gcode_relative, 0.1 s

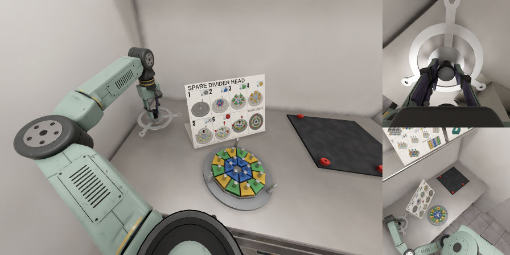R 765 172 127, 1 1 -100, 71 -70 0, 34. Base. Camera 239 -2 508, 73 -2 -68, -2 -100 0

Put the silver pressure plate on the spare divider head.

G91 G1 X-21.1 Y2.9 Z1.9 A-0.1 B0.0 C-1.4 S0.0
